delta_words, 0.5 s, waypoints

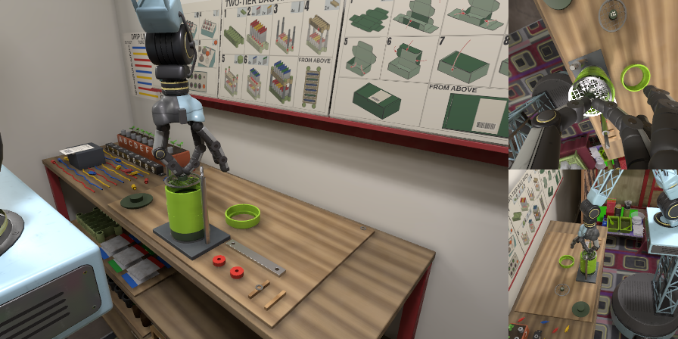R -177 287 729, 0 100 0, 92 0 39, 0, tips 0 -16 176, 30 95 176, 0 8 178, -30 94 176. Base. Camera 1275, -1 38 93, 100 2 0

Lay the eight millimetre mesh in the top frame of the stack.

R right 5 down 12 away 2 tipaway 0t500514494i500501500m500478488r500500500 B500500499
